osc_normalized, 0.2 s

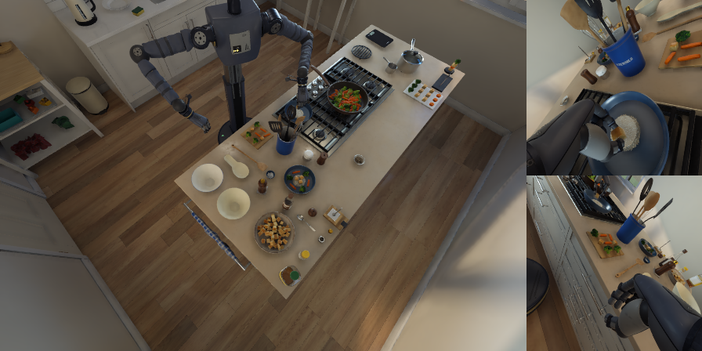R 369 -365 1029, 0 0 -100, 57 82 0, 16, tips 15 31 124, 21 62 125, 4 63 125, -13 63 122, -27 65 109. L 422 302 1016, 0 0 -100, -97 25 0, 7, tips 15 -31 124, 16 -61 126, 6 -44 70, -9 -40 62, -21 -39 56. Base. Camera 1322 -398 2210, -38 19 -91, 39 92 3

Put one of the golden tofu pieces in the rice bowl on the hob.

[0.000, 0.000, 0.000, 0.000, 0.000, 0.000, 0.66, 0.000, 0.000, 0.000, 0.000, 0.000, 0.000, 0.000, 0.000, 0.000, 0.000, 0.000, 0.000, 0.000, 0.000, 0.000, 0.002, 0.005, -0.086, 0.001, 0.007, -0.007, 1.00, 0.000, 0.000, 0.000, 0.000, 0.000, 0.000, 0.000, 0.000, 0.000, 0.000, 0.000, 0.000, 0.000, 0.000, 0.000, 0.000, 0.000, 0.000]
